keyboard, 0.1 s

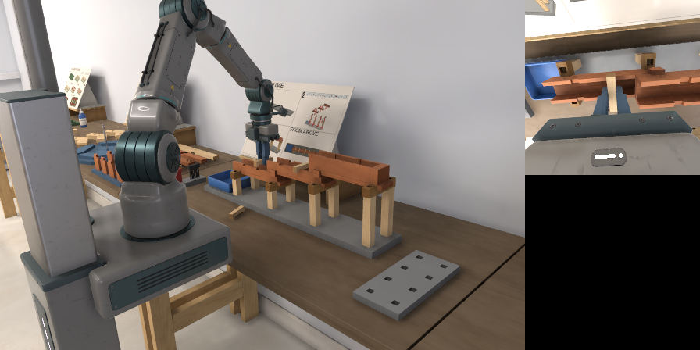R -19 396 1336, 0 100 0, 65 0 -76, 13. Base. Camera 548, -2 32 95, 100 5 0

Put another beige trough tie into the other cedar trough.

> f3 x7
